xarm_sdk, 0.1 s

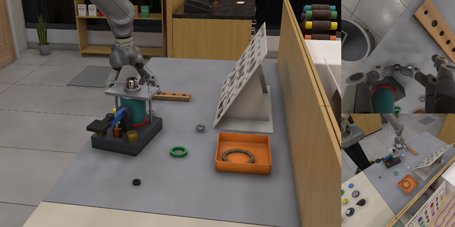R 491 417 78, 5 3 -100, 81 58 6, 13, tips 0 -21 158, 30 95 176, 0 15 160, -30 95 176. Base. Camera 812 -893 625, -12 90 -42, 99 13 -2
arm.set_servo_cartesian([491.1, 416.9, 78.5, 176.8, 0.0, 125.6])
arm.set_gripper_position(70)
arm.move_thumb(0.0, -21.1, 158.0)
arm.move_index(30.3, 94.9, 176.5)
arm.move_middle(0.0, 14.8, 160.3)
arm.move_ring(-30.3, 94.8, 176.1)
base.move(0.0, 0.0, 0.0)

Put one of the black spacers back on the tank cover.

arm.set_servo_cartesian([489.1, 404.0, 121.3, 176.8, 0.0, 134.1])
arm.set_gripper_position(0)
arm.move_thumb(0.0, -17.2, 156.0)
arm.move_index(30.3, 94.5, 176.6)
arm.move_middle(0.0, 7.6, 156.9)
arm.move_ring(-30.3, 95.4, 176.4)
base.move(0.1, 0.0, 0.0)
